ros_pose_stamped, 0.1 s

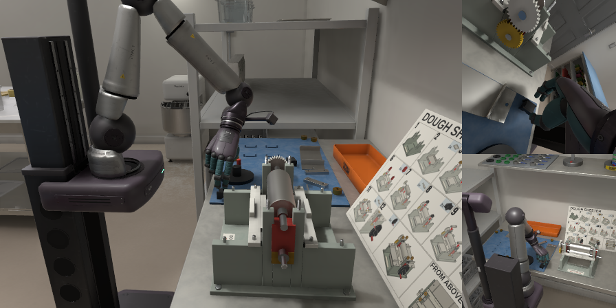R 353 -10 58, -17 3 -98, -14 -99 0, 35, tips 15 22 124, 24 71 125, 6 72 125, -10 40 66, -21 39 60. Base. Camera 450 -843 439, -9 94 -34, 100 8 -2
pose: {position: {x: 0.3529, y: -0.0099, z: 0.0582}, orientation: {x: -0.994, y: 0.070, z: 0.087, w: 0.007}}
gripper: {position: 0.0345}
thumb: {thumb_x: 0.0153, thumb_y: 0.0220, thumb_z: 0.1241}
index: {index_x: 0.0236, index_y: 0.0715, index_z: 0.1250}
middle: {middle_x: 0.0060, middle_y: 0.0717, middle_z: 0.1251}
ring: {ring_x: -0.0099, ring_y: 0.0401, ring_z: 0.0660}
little: {little_x: -0.0214, little_y: 0.0392, little_z: 0.0595}
base: {forward: 0.0000, left: 0.0000, turn_left: 0.000}

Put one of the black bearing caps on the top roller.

pose: {position: {x: 0.3525, y: -0.0099, z: 0.0528}, orientation: {x: -0.994, y: 0.070, z: 0.087, w: 0.007}}
gripper: {position: 0.0350}
thumb: {thumb_x: 0.0154, thumb_y: 0.0218, thumb_z: 0.1242}
middle: {middle_x: 0.0060, middle_y: 0.0723, middle_z: 0.1257}
ring: {ring_x: -0.0099, ring_y: 0.0398, ring_z: 0.0654}
little: {little_x: -0.0211, little_y: 0.0392, little_z: 0.0602}
base: {forward: -0.0001, left: -0.0001, turn_left: 0.000}
